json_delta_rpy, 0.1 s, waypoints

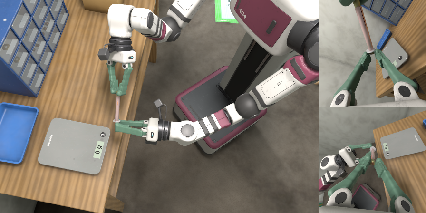R 566 -69 966, 49 59 -65, 37 -81 -45, 10. L 615 5 893, 76 -64 0, -42 -49 -77, 11. Camera 683 283 1722, -23 -29 -93, -83 56 3

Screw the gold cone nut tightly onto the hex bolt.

{"right": {"position": {"x": -0.4, "y": 0.0, "z": -0.4}, "rotation": {"roll": 14.2, "pitch": 24.8, "yaw": -21.7}, "grip": 0.08}, "left": {"position": {"x": -0.3, "y": -0.8, "z": 0.5}, "rotation": {"roll": -0.5, "pitch": 0.6, "yaw": 0.0}, "grip": 0.00}}
